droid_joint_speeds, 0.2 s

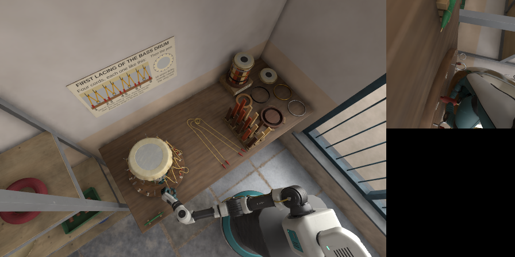R joints 47 3 39 -70 -62 23, 632 -421 45, -25 -84 -48, 95 -31 5, 0, tips 18 35 106, 18 57 108, 6 43 67, -10 40 59, -21 40 54. Torso joints 248. Base. Camera 560 -251 1405, -12 -36 -92, -97 25 3

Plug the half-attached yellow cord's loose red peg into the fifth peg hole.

[0.00, 0.00, 0.00, 0.00, 0.00, 0.00, 1.00, 0.000, 0.000, 0.000, 0.000, 0.000, 0.000, 0.000, 0.000, -0.008, 0.005, 0.004, -0.007, -0.001, 0.004, -0.005, 0.000, 0.000, 0.000, 0.00]
